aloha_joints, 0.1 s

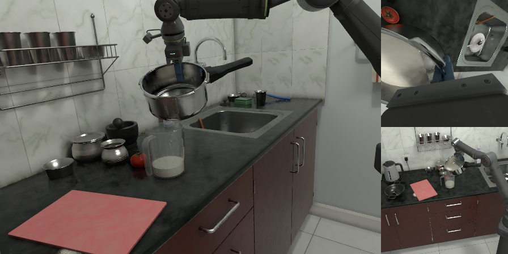R joints 18 51 35 -22 93 -3, 675 -294 437, -10 -36 -93, -25 -89 37, 3. Camera 769 630 528, -12 -95 -28, -99 15 -8
[0.306, 0.893, 0.610, -0.383, 1.617, -0.053, 0.03]

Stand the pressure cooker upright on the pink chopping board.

[0.265, 0.826, 0.705, -0.281, 1.620, 0.013, 0.00]
